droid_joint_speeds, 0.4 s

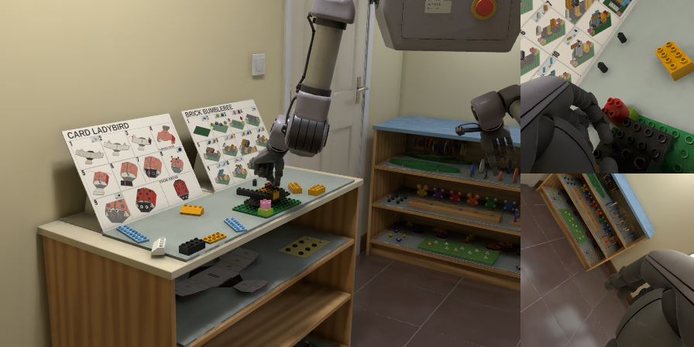R joints -19 6 125 158 68 -166, 377 -259 972, 3 -32 -95, 96 -24 11, 96, tips 15 -12 123, 26 105 124, 5 106 125, -16 106 122, -40 102 103. L joints -7 11 89 -11 -50 37, 429 387 869, 0 0 -100, -89 -46 0, 5, tips 16 -32 108, 22 -61 109, 5 -43 74, -11 -40 66, -27 -37 59. Torso joints 635. Base. Camera -1301 284 1361, 96 8 -25, 9 -100 1

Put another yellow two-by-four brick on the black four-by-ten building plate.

[0.00, 0.01, 0.00, 0.00, 0.00, 0.00, 0.00, 0.000, 0.000, 0.000, 0.000, 0.000, 0.000, 0.000, 0.000, 0.000, 0.000, 0.000, 0.000, 0.000, 0.000, 0.000, 0.05, -0.05, 0.03, -0.03, -0.07, -0.03, 0.87, 0.001, 0.017, -0.001, 0.003, -0.015, 0.000, 0.000, 0.000, 0.000, 0.000, 0.000, 0.000, 0.000, 0.000, 0.000, 0.000, 0.000, 0.000, 0.000]
